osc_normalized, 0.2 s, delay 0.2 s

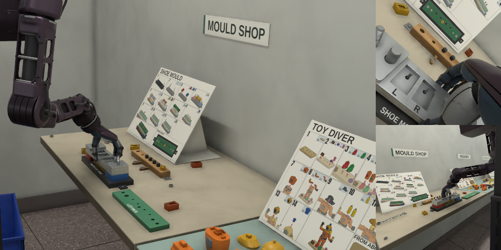R 289 15 52, 0 -1 -100, 100 2 0, 51, tips 12 7 104, 18 70 105, 3 71 105, -11 71 102, -23 66 92. Base. Camera -235 -1455 594, 47 84 -27, 88 -48 4

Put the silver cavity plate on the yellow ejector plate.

[0.000, 0.000, 0.000, 0.000, 0.000, 0.000, -0.63, 0.004, -0.052, 0.000, 0.000, 0.044, 0.000, 0.000, 0.048, 0.001, 0.000, 0.046, 0.000, 0.000, 0.050, -0.006, 0.000, 0.000, 0.000]
